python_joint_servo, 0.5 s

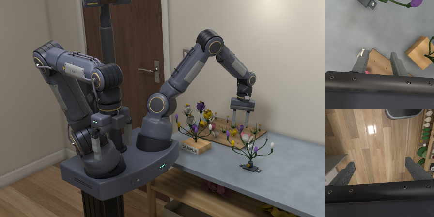R joints 23 -2 18 92 -19 89 -5, 359 -337 415, 0 0 -100, 0 100 0, 110. L joints 19 28 -56 97 20 58 45, 245 548 161, -4 -15 -99, -83 -55 12, 47. Torso joints 574. Base. Camera 1239 -1062 973, -63 68 -36, 74 67 -4
right.servo_j([0.400, -0.043, 0.314, 1.599, -0.333, 1.553, -0.084])
right.gripper.move(0.110)
left.servo_j([0.334, 0.486, -0.977, 1.696, 0.350, 1.006, 0.782])
left.gripper.move(0.047)
torso.move(0.574)
base.move(0.000, 0.000, 0.000)

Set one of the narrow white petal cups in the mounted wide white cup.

left.servo_j([0.781, 0.906, -0.800, 1.086, 0.528, 1.413, 0.786])
